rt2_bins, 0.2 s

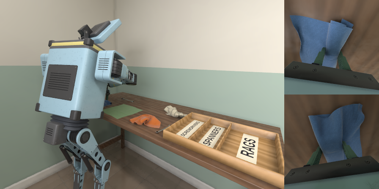R 391 120 859, 3 12 -99, -96 29 1, 63. L 433 252 859, -4 -11 -99, 95 -31 0, 39. Base. Camera -688 -756 1246, 90 38 -22, 40 -92 2

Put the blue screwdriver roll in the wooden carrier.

0 128 128 128 128 128 128 119 128 128 128 128 128 128 178 128 128 128
